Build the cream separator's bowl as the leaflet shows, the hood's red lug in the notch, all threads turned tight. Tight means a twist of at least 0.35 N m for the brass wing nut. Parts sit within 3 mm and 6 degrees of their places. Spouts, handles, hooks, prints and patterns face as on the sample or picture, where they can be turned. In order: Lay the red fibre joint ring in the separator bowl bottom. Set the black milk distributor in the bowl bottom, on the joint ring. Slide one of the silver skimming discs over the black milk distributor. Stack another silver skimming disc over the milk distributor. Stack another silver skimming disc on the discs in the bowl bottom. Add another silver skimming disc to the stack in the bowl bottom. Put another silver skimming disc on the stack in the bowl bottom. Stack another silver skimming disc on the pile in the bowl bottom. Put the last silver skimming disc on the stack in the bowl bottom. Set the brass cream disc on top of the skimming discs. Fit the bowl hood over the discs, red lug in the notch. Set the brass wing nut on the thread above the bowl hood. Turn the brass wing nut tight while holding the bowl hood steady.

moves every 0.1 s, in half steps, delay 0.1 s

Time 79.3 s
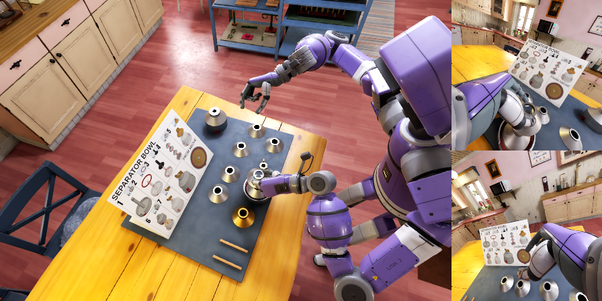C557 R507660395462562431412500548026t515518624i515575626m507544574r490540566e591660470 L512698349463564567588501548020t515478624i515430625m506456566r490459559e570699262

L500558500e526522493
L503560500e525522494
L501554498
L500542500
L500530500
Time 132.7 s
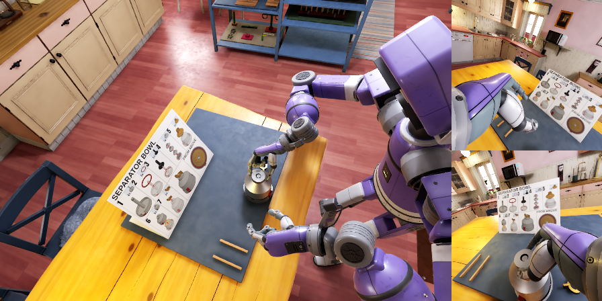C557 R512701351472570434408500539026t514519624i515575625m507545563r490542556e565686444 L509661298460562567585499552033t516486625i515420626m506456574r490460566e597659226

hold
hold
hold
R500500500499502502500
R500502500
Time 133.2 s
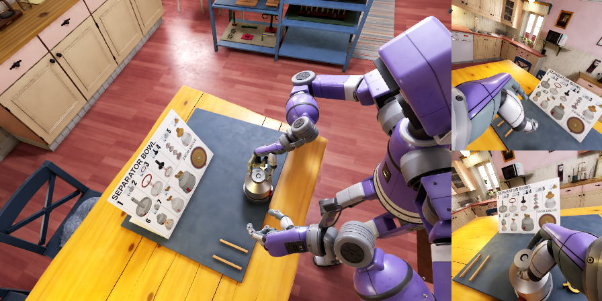C557 R512701351472570434408499539026t514519624i515575625m507545563r490542556e565686444 L509661298460562567585499552033t516486624i515420626m506456574r490460566e597659226

R502504501
R500506500
R500510500498500499500
R500514500
hold
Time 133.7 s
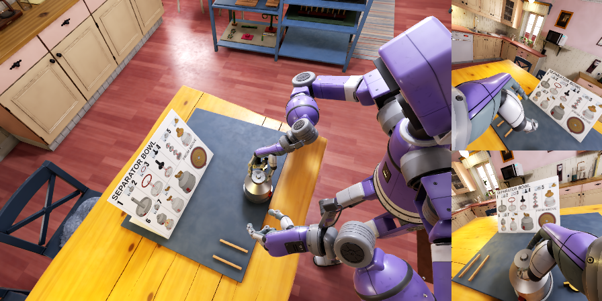C557 R512703351471569434408500540026t514519624i515575625m507545563r490542556e566687444 L509661298460562567585499552033t516486624i515420626m506456574r490460566e597659226

hold
R500502500
hold
hold
R500500500t501520496i503480495
Rt500507499i501493499
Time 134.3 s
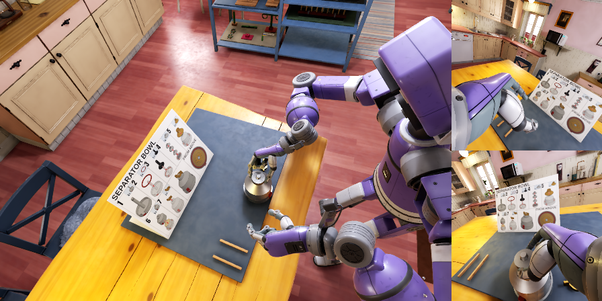C557 R512704351471569434408500540026t514519624i515575625m507545563r490542556e566688444 L509661298460562567585499552033t516486625i515420626m506456574r490460566e597659226

Rt500499500i500501500
Ri500501500
Rt501498500i500501500
Rt501498500i500502500
Rt501494500i500505500m500500502r500499501
Rt500492500i500509500m500499505r500499505
Rt500494500i500506500m500498507r500498506
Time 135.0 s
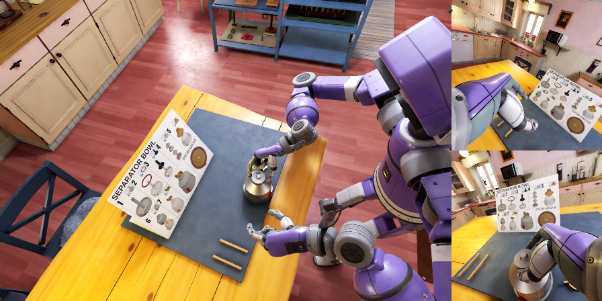C557 R512704351471569434408500540033t515514624i515579625m507545564r490542556e567688444 L509661298460562567585499552033t516486625i515420626m506456574r490460566e597659226

Rm500499507r500499506
R500498503m500500506r500499505
R502490507506498499500
R504482514512494497500r500500502
R508478522519490492500
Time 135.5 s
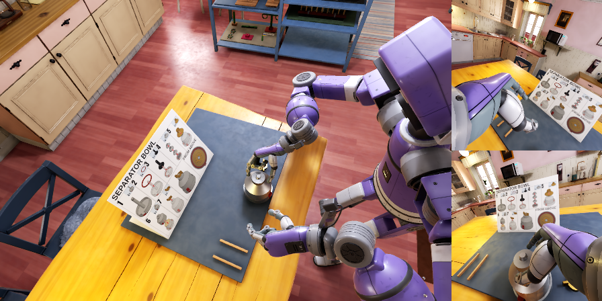C557 R512703352472570435408499539041t515508624i515585625m507543573r490540565e566687445 L509661298460562567585499552033t516486625i515420626m506456574r490460566e597659226

R511478532524488489500
R513488536529488490500e497452520
R511502537529486492500
R510520539531486494500
R509534543532486492500
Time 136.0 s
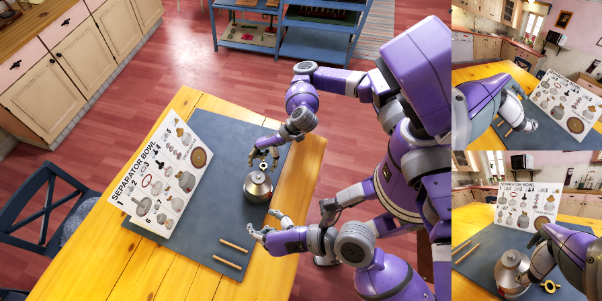C557 R515700360484585450404498529041t515508624i515585625m507543574r490540566e565676449 L509660298459562567585499552033t516486625i515420626m506456574r490460566e597659226

R509538543530486491500
R510540542529488492500
R510542539529488492500
R508538535528488494500
R506528528521490496500
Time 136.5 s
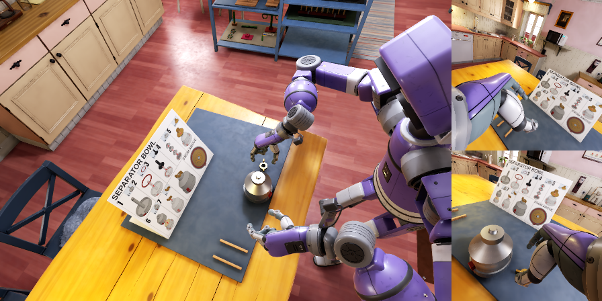C557 R518711373495597475401499516041t515508624i515585625m507543574r490540566e568674453 L509661298460562567585499552033t516486625i515420626m506456574r490460566e597659226

R503518518512494497500
R503512510507498498500
hold
hold
R500498500
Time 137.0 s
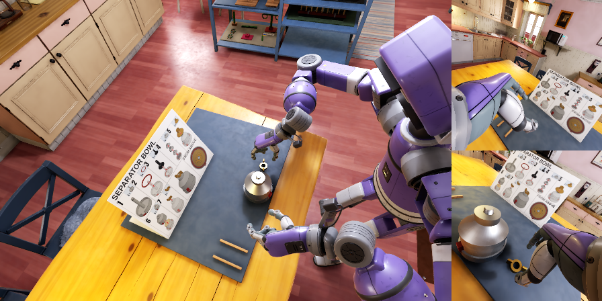C557 R520716378498599486401500511041t515508624i515585625m507543574r490540566e569674454 L509661298460562567585499552033t516486624i515420626m506456574r490460566e597659226

hold
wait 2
R500516497500498500500t500505500i500495500
R498532496
R499542494501498498500t500505500e499514494
R499544494t500504500i500495500e499514494
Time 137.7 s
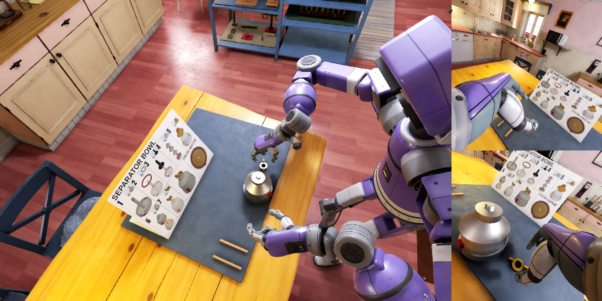C557 R519719377498599486400500510036t515512624i515581625m507543574r490540566e570676454 L509661298460562567585499552033t516486624i515420626m506456574r490460566e597659226

R498538496t500503500i500495500e501514496
R501530496t500503500i500495500
R501518498t500504500i500495500
Rt500504500i500494500
Rt500504500i500494500
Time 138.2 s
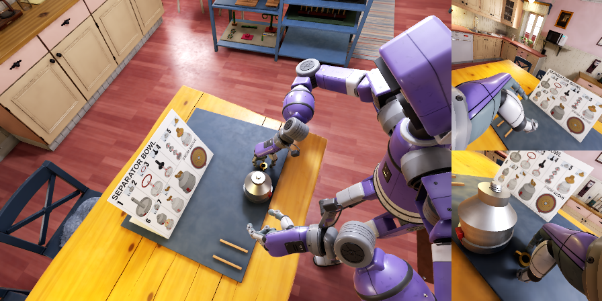C557 R519728376499599486400500509028t515516624i515575625m507543574r490540566e570679453 L509661298460562567585499552033t516486625i515420626m506456574r490460566e597659226

Rt500504500i500494500
Rt500504500i500494500
Rt500504500i500493500
Rt500504500i501493499
Rt500504500i501492499
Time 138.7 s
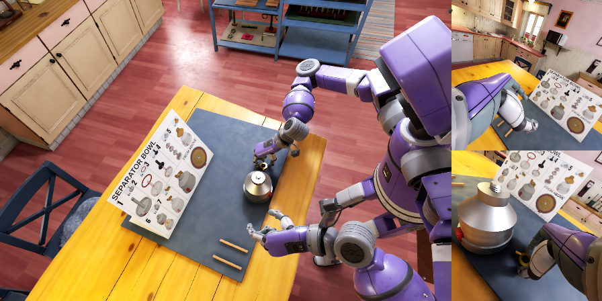C557 R519728376499599486400500509019t515522624i515568626m507543574r490540566e570679453 L509661298460562567585499552033t516486625i515420626m506456574r490460566e597659226

Rt500499500i500497499 Lt499500500i500500499
Rt501504499i501494499m499500499r500500499 Lt499506501i500492499m500499505r500500501
Rm500500497r500500497 Lt499522499i501475495m499490522r500498515
Lt500538491i504461488m498456540r498475542
Rm500500497r500500497 Lt500540484i505464486m498423530r497438546
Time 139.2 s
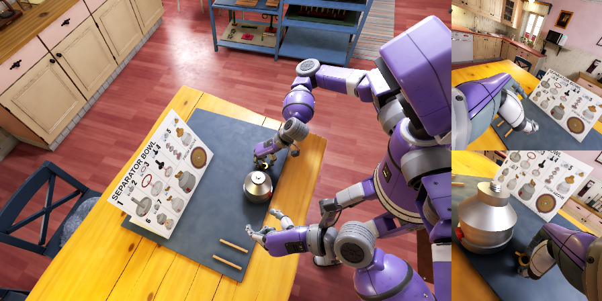C557 R519728376499599486400500509016t515523624i515565626m506544573r490540565e570679453 L509661298460562567585499552046t515494625i515411625m506455582r490460570e597659226

Lt500529483i505475488m499424510r496413521
Lt500514489i503487491r500433497
Rm500500498r500501499 Li501494495
Lt500502498r501490494
R501500498500498500500t500507499i501492498m500500499 L500502503t500497503i500503503m500503503r500501502
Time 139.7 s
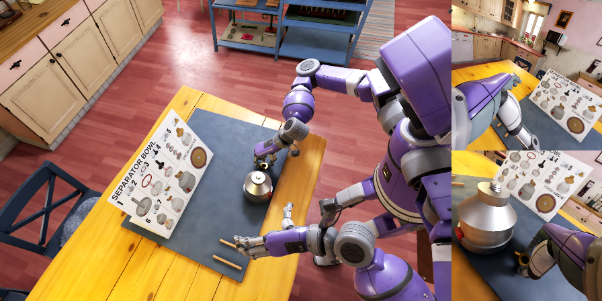C557 R519728376499599486400500509016t516523624i515565626m506544570r490540561e570679453 L509661298460562567585499552096t515536607i521371608m504370609r487373606e597659226

R498488499500490500500t501514497i502486496m500500499r500500499 L503516512502502501500t500491507i500509508m500510508r500509508
R498474499500482500500t501518496i503482494m500500497r500501498 L504532527503504502500t500493507i500501501m500501501r500506505
R498458499500474500500r500500497 L506550543505508504500t500496502i500502501m500502500r500505504
R498448499500466500500t501518495m500500497r500501497 L508564555508510503500t501500500i500504503m500504503r500502502
R495442493499462502500m500501498 L509574563510512503500t500499500i500504504m500505504r500503503
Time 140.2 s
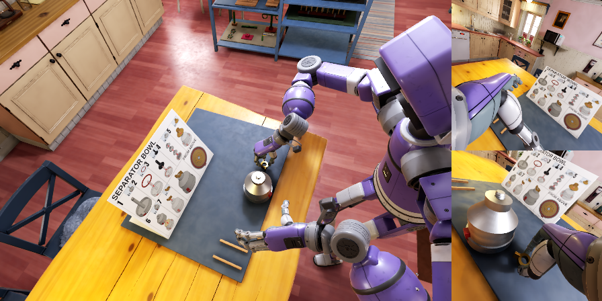C557 R519723376501599487400500497015t515524624i516564626m507544566r490542559e571676455 L510667303461560570587500549096t515529614i521375611m504374612r487377611e597661226

R495446491500462500500m500501498r500501498 L509574563509512505500i500504504m500504504
R494448485500462500500 L509578563509512505500t500498501i500503502m500503502e482546516
R494448482498462499500 L509576563509510505500t500498502
R492448478498462499500 L510578564509510505500
R490452474500462500500 L509576563508512503500
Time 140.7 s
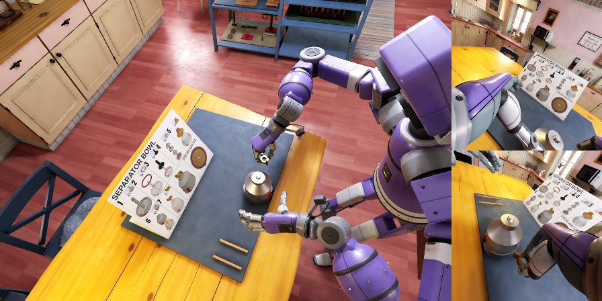C557 R518708373505599487408500461015t515524624i516564626m507545564r490543556e571667457 L512687321467552579592500539096t515527614i521381616m504380617r487380614e592674231

R491456470500462500500e474476482 L507570559508512503500t500500499i500502501m500501500
R489456466500462500500 L509568556508510503500t500495502i500505503m500503501
R489462463500462500500t503517496m500500499 L506554543508506503500t500499500i500500501m501500500
R490472461500462500500 L503534528506504502500i500498499m500499500
R487480459500462500500 L503518515t500502499
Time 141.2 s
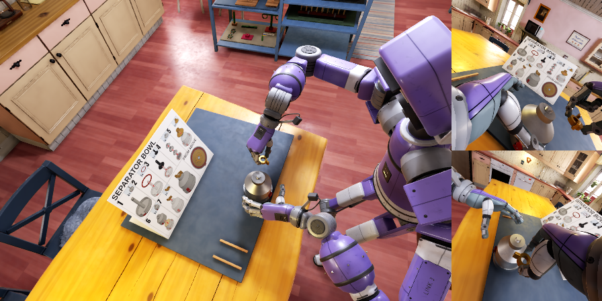C557 R516696364509599490427500431015t515524624i516564626m507545563r490543556e563662451 L515705337473545585595500530096t515523616i521384618m504383618r487380614e589691239

R487488459500462500500 Li500499499
R486498456499462502500
R488504457499464502500
R490508464500472500500
R493508477500482500500
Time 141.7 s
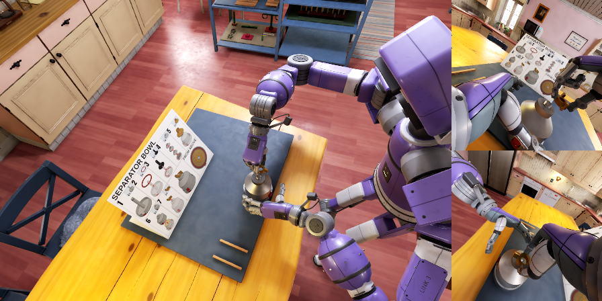C557 R513694353512599494456499410015t516524624i516564626m507545563r490543556e554663440 L515708339473544586596500529096t515525616i521381616m504381618r487380614e590694241

R497506488
hold
R500500500500500500500
hold
hold
R497506500t501521494i502480493 L495512516t500499501i500503502m500503502r500504502e488506511
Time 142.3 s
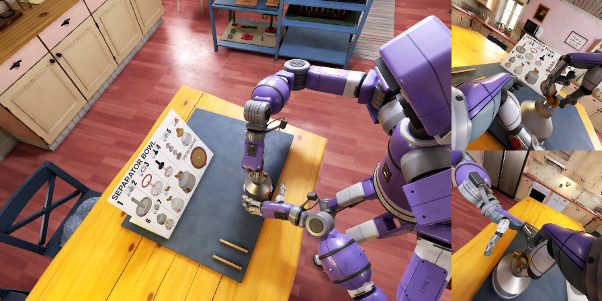C557 R512695350513599495464500407015t516524624i516564626m507545563r490543556e552664436 L515708339473544586596500529096t515525616i521381616m504381618r487380614e590694241

R496512502500500503500t503528491i504474489 L491522534t500495503i500505503m500505503r500506504e480520525
R496514502t503529491i505473489 L488528541i500505504r500506504e479532537
R499512502 L487532546498502499500i500505503m500505503r500505503e480538541
R500506500500510500500t502529490i505472489 L489528540i500506503m500504503r500506503e483532538
R499502502500520500500 L492524532t500499501i500507504m500504503r500506503e488524531
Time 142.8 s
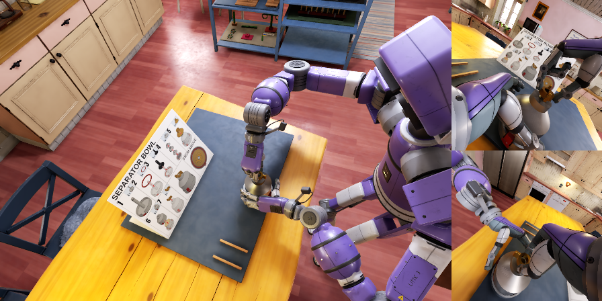C557 R511698350512599495464499407014t517525624i515564625m507545563r490543556e552665436 L512713347474544586596500529096t515520618i521387620m504386621r487387618e585700248

R499502502500528500500 L495514519t500498501m500505503r500505503e495514519
R499502502500534500500 Lt500498501i500505502m500505502r500505501e499504507
R500502500500536500500 L500502500t500495503i500501501m500506502r500505500
R500500500500538500500e504488511 Lm500505501r500505500
R499500502500538500500 Lm500505500r500505500
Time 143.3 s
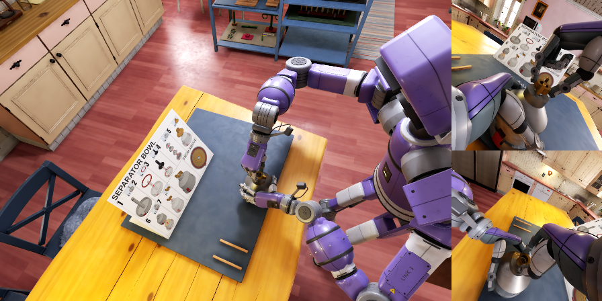C557 R511698350510599492441499419014t515525624i518563626m507545563r490543556e554664439 L511716352474544586596500529096t515517620i522393624m504394625r488396621e583703252

R499502502500536500500 Lt500501499m500504500r500502500
R499502502500534500500t505528490 Lm500505500r500501500
R499502502500528500500 Lt500491503i499504501m500501500r500502501
Lt499479506i499510503m500503501r500504501
R500500500500504500500t506528490 Lt500469506i499515504m500507501r500505501
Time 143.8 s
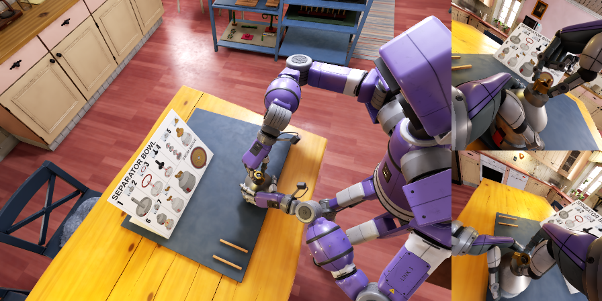C557 R511698350507599489418499442014t515525624i518563626m507545563r490543556e554662440 L511717352474544586596500529096t516516621i521393623m504399625r488398621e583703252

Lt500469505i499516504m500511501r500506501
Lt500472504m500512500r501508501
Li499516504
hold
Lt499474504
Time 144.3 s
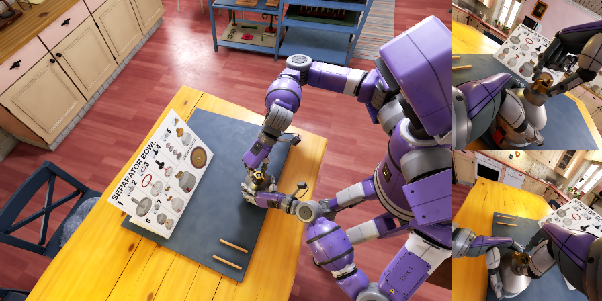C557 R511698350507599489417499444014t516525624i518564626m507545563r490543556e554662440 L511716352474544586596501529096t516511623i522395624m504398625r487397621e583703252

hold
Rt504522494i501477491
Rt502508499i500492498
Rt500499500i501500500
R500502500t499499500i501501500
Rt499499500i501502500
Rt500498500i501502500
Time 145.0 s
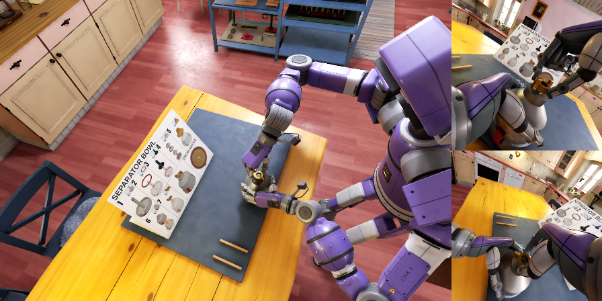C557 R511698350507599489417499444018t516523624i517566626m507545563r490543556e554662440 L511716352474544586596501529096t516511623i522395624m504398625r487397621e583703252

Rt500495500i501507500m500500502r500499501
Rt499491499i499512499m500499506r500499505
Rt499488500i498515499m500498507r500498506 Lt499474504i497515504m501512501r501509502
Rt499492500i497510499m500499507r500498506
Rt499497500m500500506r500499505
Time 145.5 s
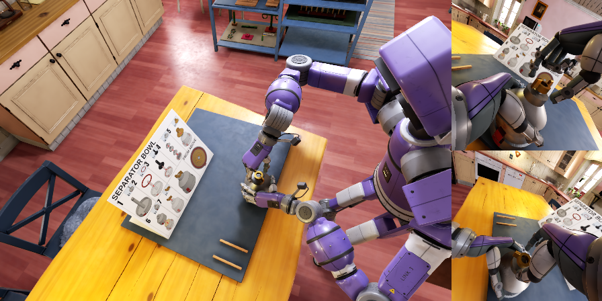C557 R511698350507599489417499444034t515512624i517580625m507543569r490541561e554663440 L511716352474544586596501529096t516511623i522394624m504399626r487398621e583703252

Lm501511500r501507501
R500498503r500500502
R508492522r500500501
R516488538500498500500
R518492542500496500500m500500501
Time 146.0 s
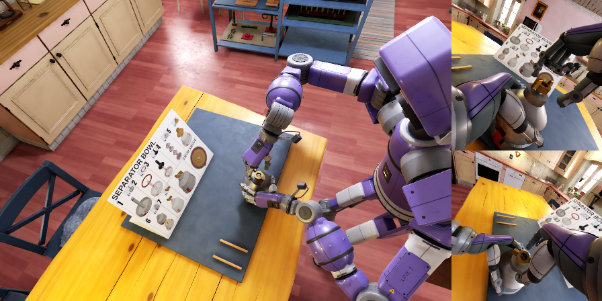C557 R512697353507599489417499444037t515511624i515582625m507543574r490540565e555662441 L511716352474544586596501529096t516512623i522394624m504399626r487398622e583703252

R517498536500494500500
R523500526
R530502516501496498500
R535502505501496498500i500497500
R535502492500496500500i501495500
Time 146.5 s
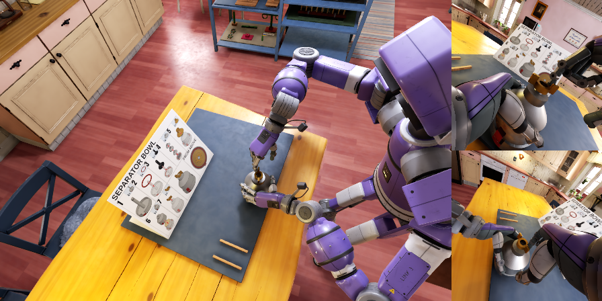C557 R519696361507599489420499440038t515511624i514586625m507543574r490540566e561662450 L511716352474544586596501529096t516512623i522394624m504399626r487398622e583703252

R530502475500494500500i502495501e493494492
R519502467501494498500
R504502463500494497500i502498501 Lt500474504
R492502465498496499500
R480502471500496500500i501502500
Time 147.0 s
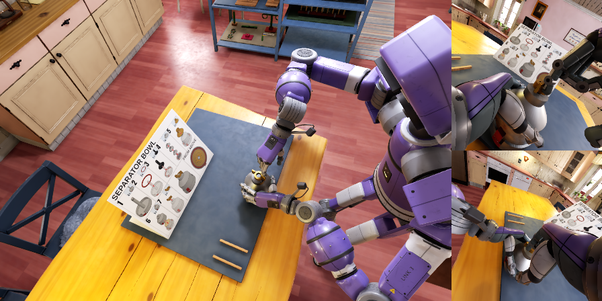C557 R523697354508599490422500437035t514511624i515579626m507543574r490540566e559661447 L511716352474544586596501529096t515512623i522394624m504399626r487398622e584703252

R469502481500496500500i500503500 Lt500475504i496517503
R464500494500494500500i500504499
R462500506i500505499
R467500519499496502500i499505500
R475502528500496500500 Li497512503r501508501
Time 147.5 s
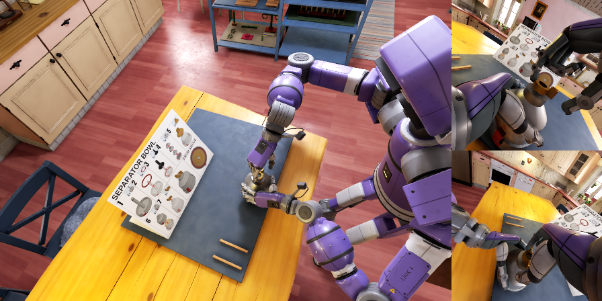C557 R515697351508599490425500434036t514512624i516581625m507543574r490540566e555662442 L511716352474544586596501528096t516511623i522397625m504399626r487398622e584703252

R487500536500498500500i499504500
R500500536500496500500i499502500
R514502534500496500500
R524502527502496501500i499499500
R532502515500496500500i499496500
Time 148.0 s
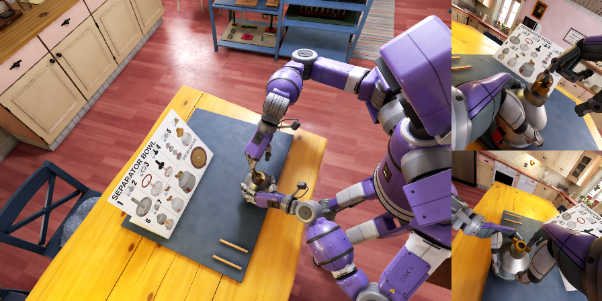C557 R515697360508599490428499431039t515511624i515587625m507543574r490540566e560662448 L511716352474544586596501528096t516511623i522396624m504399626r487398622e584703252

R536502503500496500500
R534502486501496498500i501493500e502494504
R530502472500494497500i502494500
R516502464498494499500i502497500
R504502463500494500500
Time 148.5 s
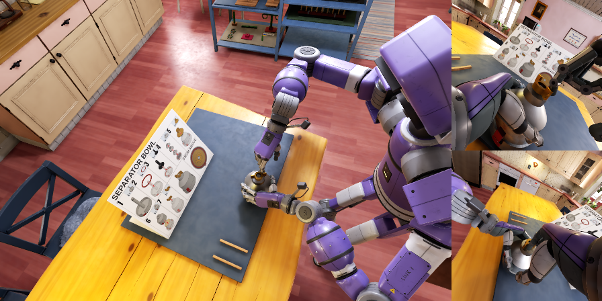C557 R523697358509599490430499428036t515511624i514581625m507543574r490540566e562662450 L511716352474544586596501528096t516511623i522396624m504399626r487398622e584703252

R489502466i502501500
R478500470500496500500
R468500482500494500500i501504500
R464502494i500505500
R463502509500496500500 Lt500477504i497514503m500512500r502508502
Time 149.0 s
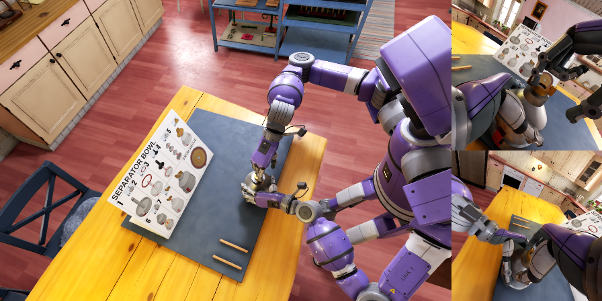C557 R518697351509599491434499425035t514512624i516579625m507543574r490540566e557663443 L511716352474544586596501528096t516511623i522396624m504399626r487398622e584703252

R467502519500496500500i499504500
R476500530500496500500i499504501
R489500537500496500500
R501500537
R512502533500498500500i499500500 Lr501507501
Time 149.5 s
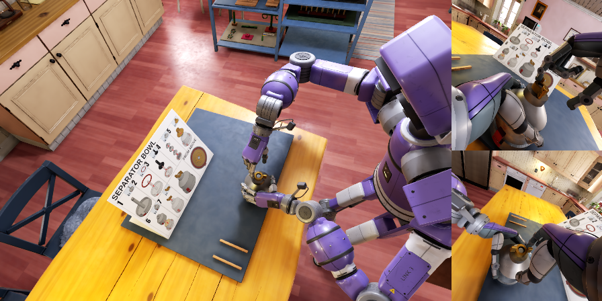C557 R512698358510599491437499423038t514512624i516585626m507543574r490540566e558663445 L511716352474544586596501529096t516512623i522397625m504399626r488398622e584703252

R517502524500496500500i499498499
R517502514
R511500506i499495500
Ri500494500
R502500501i500494500
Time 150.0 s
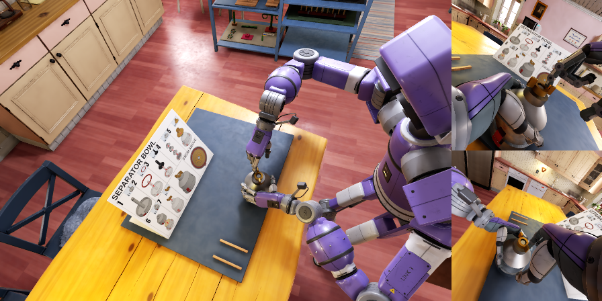C557 R515698362509599491438499422039t515511624i514586625m507543574r490540566e562663450 L511716352474544586596501529096t516512623i522397625m504399626r487398622e584703252

Ri501494500
Ri501494500
hold
Ri501495500
hold
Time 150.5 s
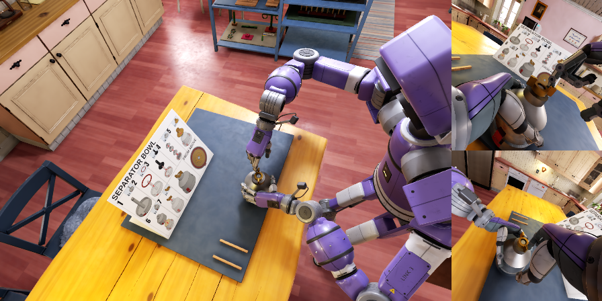C557 R516698362510599492438499422037t514511624i514582625m507543574r490540566e562663450 L511716352474544586596501529096t516512623i522397625m504399626r487398622e584703252

hold
hold
R513500500500494500500
R527500498500488500500e507494508
R529500490500488500500
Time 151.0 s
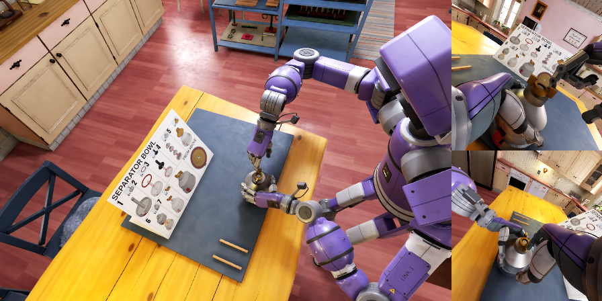C557 R517698362510599492440499420036t514511624i515581625m507543574r490540566e562663450 L511716352474544586596501528096t516512623i522397625m504399626r487398622e584703252

R523500480500488500500
R514500470500486500500i501499500
R502502466500486500500i501501501
R489502466500488500500i501503501
R477502471500488500500i501504501
